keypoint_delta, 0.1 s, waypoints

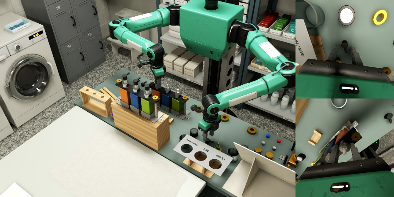R -13 1017 1311, 1 100 0, -28 1 96, 35. L 223 1115 995, 0 100 0, 77 0 64, 38. Base. Camera 1162, -5 65 76, 100 7 0

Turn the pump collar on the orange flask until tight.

R500500500493499506505499496 L500500499501500501500501502 B500500500
